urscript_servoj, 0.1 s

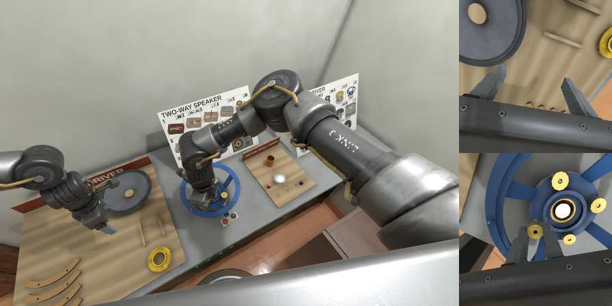R joints 85 -10 -122 88 -58 -4 -58, 425 30 103, 0 0 -100, 91 -40 0, 23. L joints 85 53 -118 118 -63 -17 86, 398 354 132, 0 0 -100, -91 -42 0, 88. Torso joints 876. Base. Camera 125 -11 764, 61 -9 -79, -15 -99 0
servoj([1.4827, -0.1731, -2.1341, 1.5314, -1.0179, -0.0631, -1.0154]) # right
rq_move(201) # right
servoj([1.4918, 0.9189, -2.0615, 2.0509, -1.0914, -0.2933, 1.5094]) # left
rq_move(52) # left
set_torso([0.876])
set_base([0.000, 0.000, 0.0000])

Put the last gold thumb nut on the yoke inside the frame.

servoj([1.4520, -0.1662, -2.1223, 1.5155, -1.0287, -0.0892, -1.0363]) # right
rq_move(255) # right
servoj([1.4935, 0.9209, -2.0615, 2.0540, -1.0932, -0.2925, 1.5106]) # left
set_torso([0.875])
set_base([0.000, 0.000, -0.0005])
